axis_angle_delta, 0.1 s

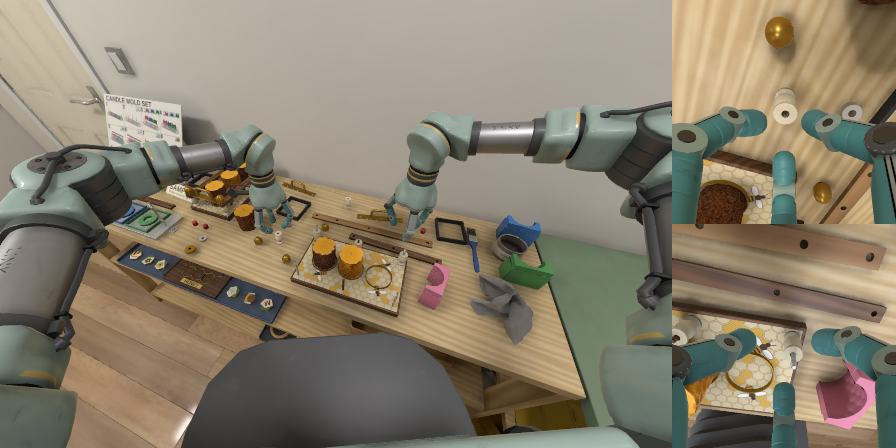R 502 -212 126, 1 0 -100, -69 -72 -1, 46, tips 0 -31 147, 27 16 147, -27 16 147. L 579 142 81, -1 0 -100, 90 44 0, 30, tips 0 23 146, 20 -11 146, -20 -12 146. Base. Head -4 45. Camera 108 -6 548, 70 -5 -71, -6 -100 0

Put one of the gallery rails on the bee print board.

right position: 0.8 0.0 -0.2; rotation: 0.00 -0.02 1.00 25.0; gripper: 4.6; thumb: 0.0 0.0 0.0; index: 0.0 0.0 0.0; middle: 0.0 0.0 0.0
left position: 0.0 0.0 0.0; gripper: 3.0; thumb: 0.0 0.0 0.0; index: 0.0 0.0 0.0; middle: 0.0 0.0 0.0
base: 0.0 0.0 0.0
